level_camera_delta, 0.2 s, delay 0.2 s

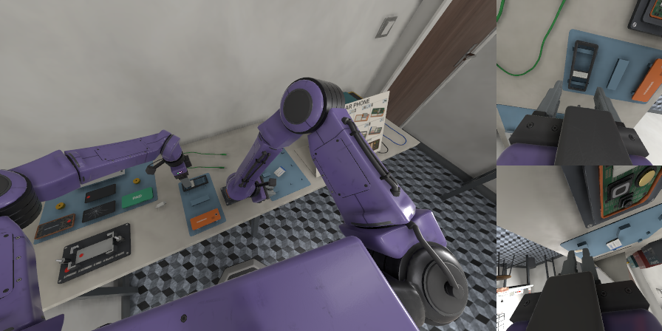R 97 641 323, 62 73 28, -26 -14 96, 15. L -266 606 369, 0 100 0, 42 0 -91, 62. Base. Head -17 54. Camera 1532, 0 81 58, 100 0 0

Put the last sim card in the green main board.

R527495513514562556499 L501500500500500500500 B500500500
